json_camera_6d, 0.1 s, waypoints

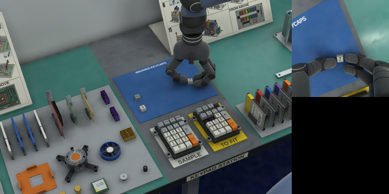R 145 -49 1583, 4 70 71, 100 4 -9, 18, tips 0 -21 158, 15 20 160, -15 20 160. Camera 1964, -3 -70 -72
{"arm": {"position": [0.145, -0.049, 1.583], "rotation": [0.091, -0.715, 0.693, 0.995, 0.039, -0.090], "gripper": 0.018, "thumb": [0.000, -0.021, 0.158], "index": [0.015, 0.020, 0.160], "middle": [-0.015, 0.020, 0.160]}}

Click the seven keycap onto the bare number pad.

{"arm": {"position": [0.145, -0.049, 1.583], "rotation": [0.091, -0.715, 0.693, 0.995, 0.039, -0.090], "gripper": 0.017, "thumb": [0.000, -0.019, 0.158], "index": [0.015, 0.017, 0.160], "middle": [-0.015, 0.017, 0.160]}}
